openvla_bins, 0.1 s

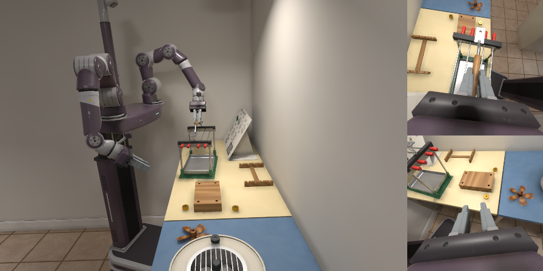R -245 128 1008, 75 50 43, 35 26 -90, 26. L -37 -80 1398, -3 93 -36, -99 1 12, 15. Base. Camera 631, -5 -95 -30

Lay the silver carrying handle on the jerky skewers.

128 128 128 128 128 128 71 128 129 128 128 129 127 0 128 128 128
